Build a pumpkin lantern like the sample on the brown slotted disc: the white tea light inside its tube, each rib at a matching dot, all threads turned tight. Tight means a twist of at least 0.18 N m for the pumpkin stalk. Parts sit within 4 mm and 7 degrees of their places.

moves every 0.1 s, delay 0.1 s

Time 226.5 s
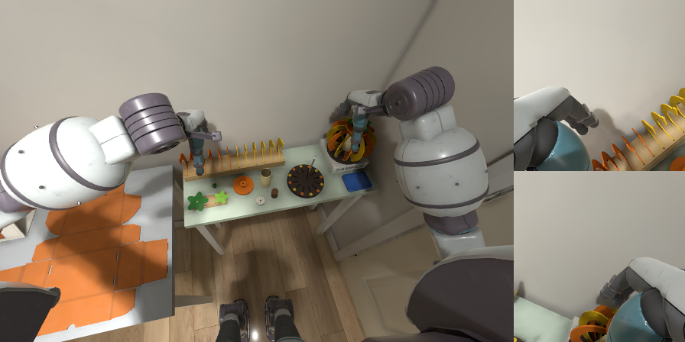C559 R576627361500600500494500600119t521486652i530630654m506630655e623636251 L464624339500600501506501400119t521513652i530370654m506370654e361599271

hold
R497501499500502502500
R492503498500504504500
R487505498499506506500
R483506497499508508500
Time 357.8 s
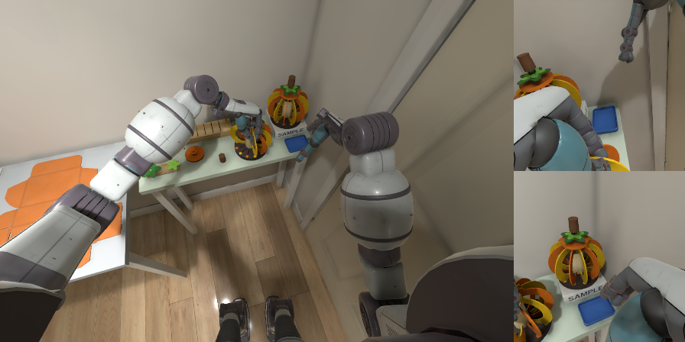C559 R545638355454588510541512590119t521486652i530630654m506630655e583656236 L501656377520595477414505449000t523450652i526433654m509444579e401623289

L498505504497500499500
L498504504
L499504502499500500500
L499503500t504489496i502511496
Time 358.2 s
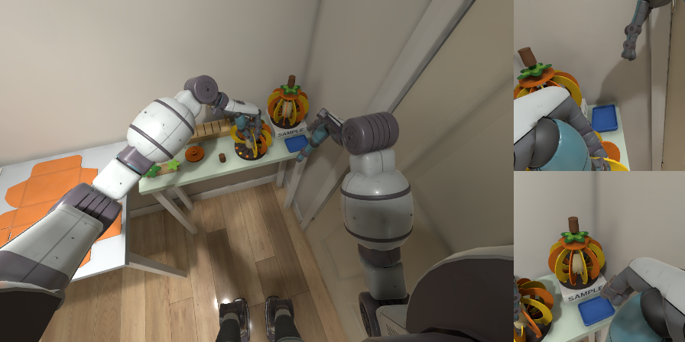C559 R545638355454588510541512590119t521486652i530630654m506630655e583656236 L501658379521594474414505449000t522450652i525432654m509444579e402623290

L499502500t501496499i500504499
L499501500t500501500i500499500
hold
Lt500501500i500499500
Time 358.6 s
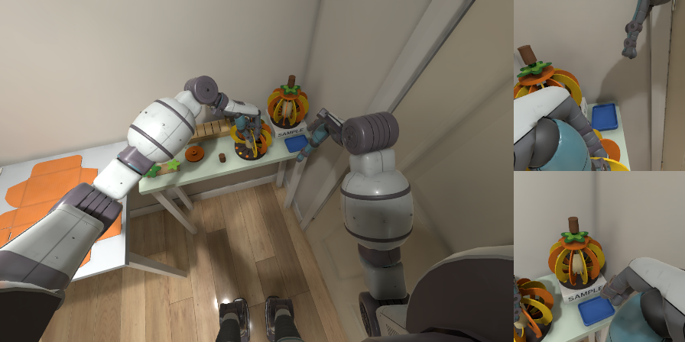C559 R545638356454588510541512590119t521486652i530630654m506630655e583656236 L500659379521594473414505449000t522451653i525432655m509444579e402623290

Li500499500
Lt501502500i500498500
hold
hold
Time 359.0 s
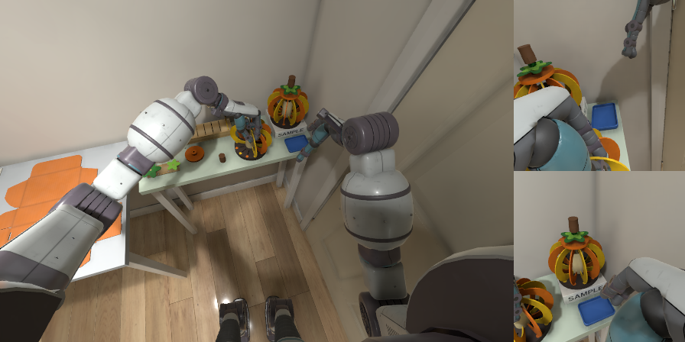C559 R546638355454588510541512590119t521486652i530630654m506630655e583656235 L500659379521594473414504449000t522452653i525430655m509444579e402623290

Lt499502500m500500502
Lt499502500i499499500m500502508
Lt499503500i500498500m500501506
Lm500501508
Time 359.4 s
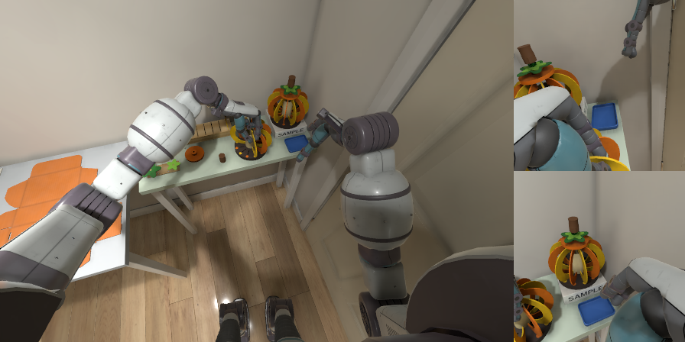C559 R545638355454588510541512590119t521486652i530630654m506630655e583656236 L500659379521594473414504449000t522455653i524429655m509445581e402623290

Li500499500m500499505
Lm500500506
hold
hold
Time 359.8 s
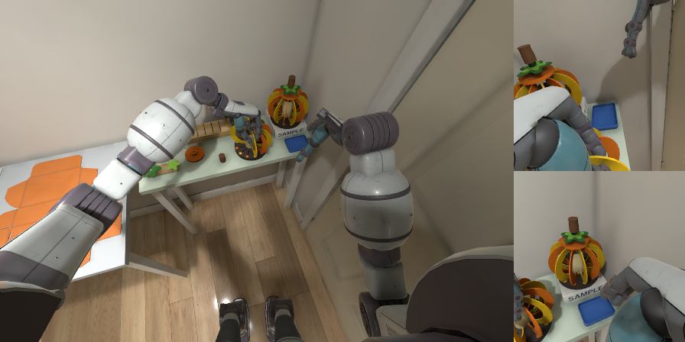C559 R545638355454588510541512590119t521486652i530630654m506630655e583656236 L500659379521594473414504449000t522457653i524427655m509445590e402623290

Lm499500501
L500495499
L501482497
L501468497501500500500
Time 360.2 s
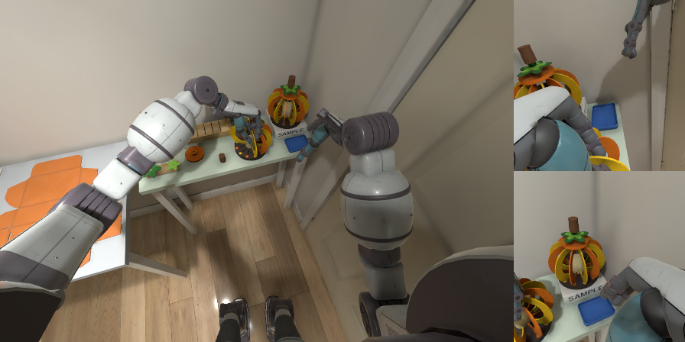C559 R545638355454588510541512590119t521486652i530630654m506630655e583656235 L500658378521594473414504449000t522457653i524427655m508445592e402623290

L500458497503501501500m500500501
L495460502505501502500
L486472513506500502500
L473486521506500501500
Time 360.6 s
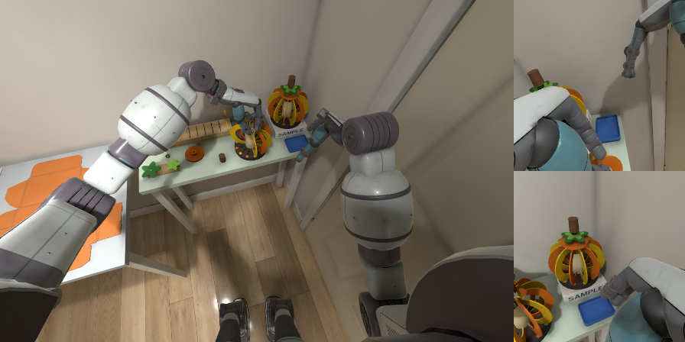C559 R545638356454588510541512590119t521486652i530630654m506630655e583656236 L500643378519596478414506450000t522457653i524427655m508445593e399619292

L458494524507501501500
L446493523508501502500
L439492518509501502500
L438493513509501502500
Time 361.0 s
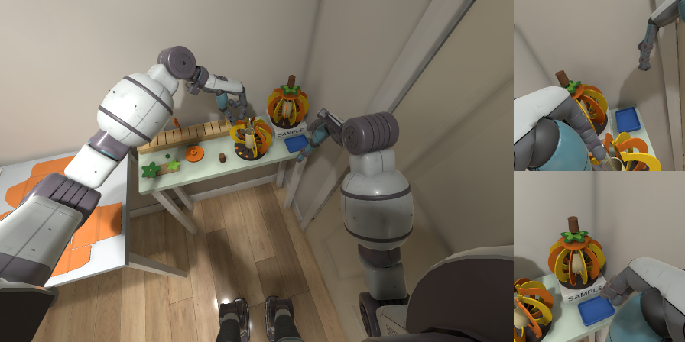C559 R545638355454588510541512590119t521486652i530630654m506630655e583656235 L484639388517598487413509451000t522457653i524427655m508445593e392614292

L437497511509500502500
L437503512509500502500
L437510512509501503500
L439515512509501503500
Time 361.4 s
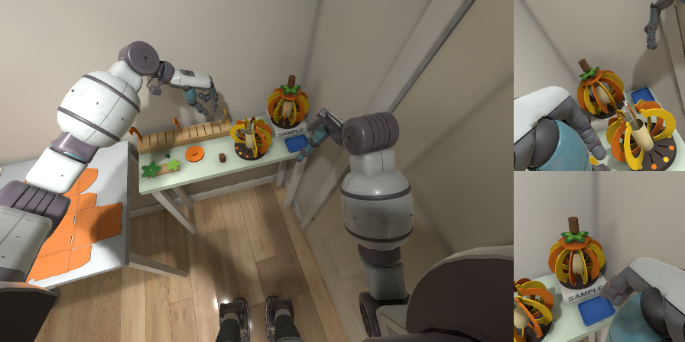C559 R546638356454588510541512590119t521486652i530630654m506630655e583656236 L457637394514599501413513453000t522457653i524427655m508445593e380610285

L440517513509501502500e482494484
L445519512508501502500
L452519511507500502500
L463518509506500502500
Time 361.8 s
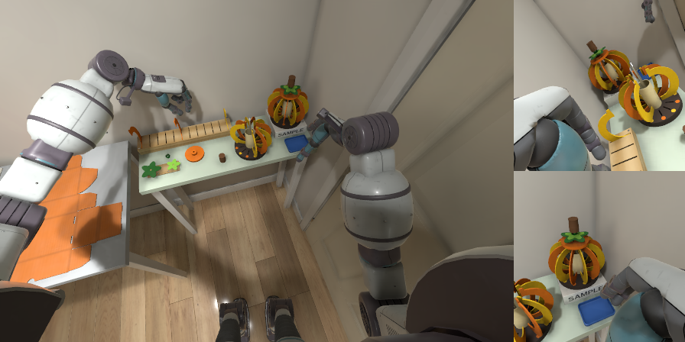C559 R546638356454588510541512590119t521486652i530630654m506630655e583656236 L432644400512599513411516456000t522457653i524427655m508445593e372608278

L477516506504500501500
L489513503
hold
L500501500501500501500
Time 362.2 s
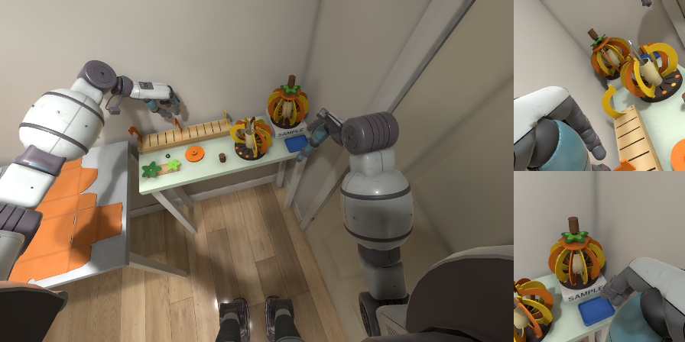C559 R546638356454588510541512590119t521486652i530630654m506630655e583656236 L421651403511598518411518457000t522457653i524427655m508445593e372610275

hold
hold
L500506499
L500511499500499500500
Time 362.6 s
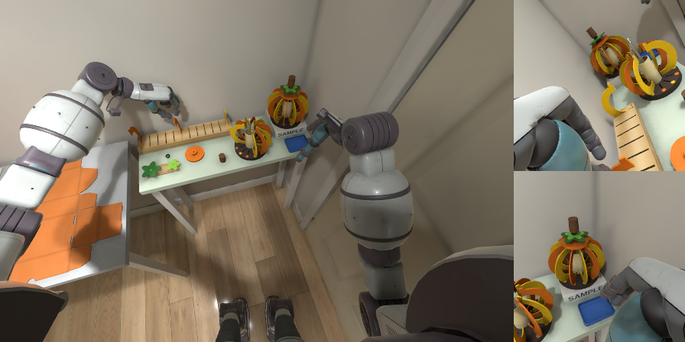C559 R545638356454588510541512590119t521486652i530630654m506630655e583656236 L421651403510598519411517458000t522457653i524427655m508445593e371610275

L501515499
L501513500
L500510500
L499507500
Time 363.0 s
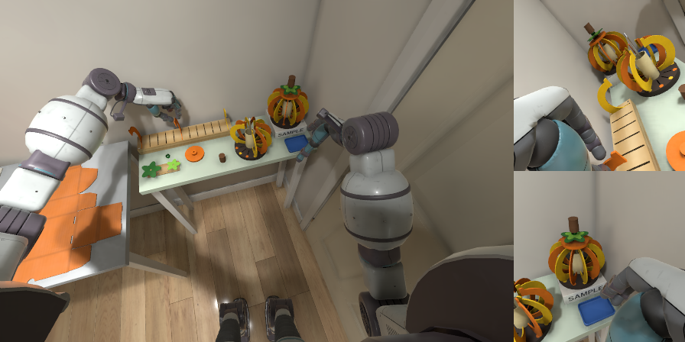C559 R545638356454588510541512590119t521486652i530630654m506630655e583656236 L421656402510598519411517457000t522457653i524427655m508445593e373612274

hold
L500501500
hold
Lt499497500i500504500
hold
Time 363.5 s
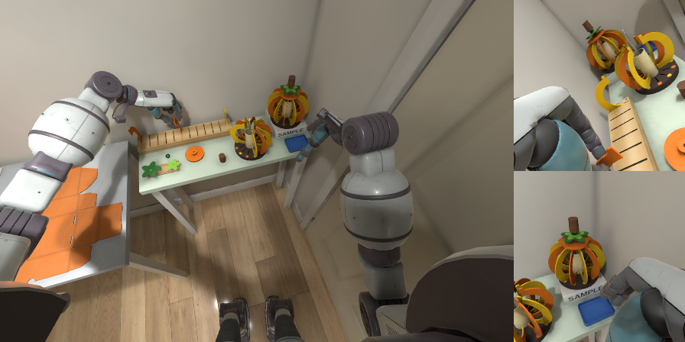C559 R545638356454588510541512590119t521486652i530630654m506630655e583656236 L421658403510598519412517457000t522457653i524427655m508445593e373612274

hold
Lt500497500i500504500
Lt500497501i500504501
Li500504500
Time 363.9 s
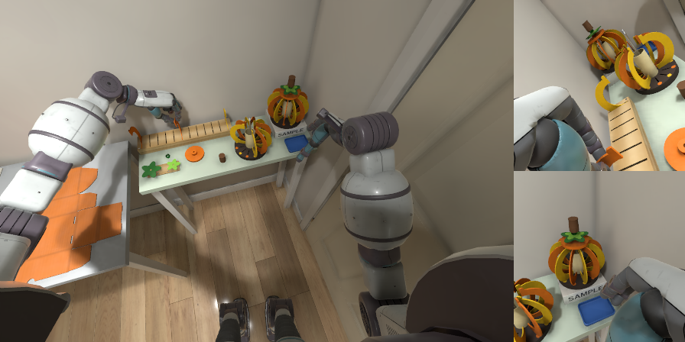C559 R545638356454588510541512590119t521486652i530630654m506630655e583656236 L421658403510598519411517457000t521454653i524431655m508445593e373612274

Lt501499499
Lt502492496i502509496m500500497
Lt502485494i503515494m501501496
L500499500t502483494i503515493
